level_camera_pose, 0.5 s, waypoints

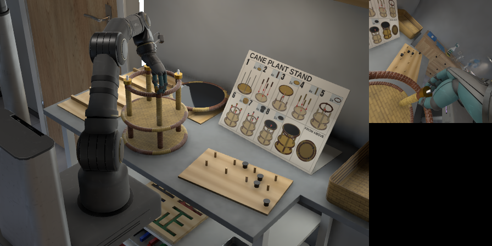R -77 757 1405, 0 100 0, 51 0 -86, 24, tips 14 19 105, 19 56 107, 4 55 105. Base. Camera 1005, 0 53 84, 100 -1 0
R481689601500600500551500414024t500500500i500500500m500500500 B500500500

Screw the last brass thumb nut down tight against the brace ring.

R480690601501600500599499516036t499496499i499508498m500507500
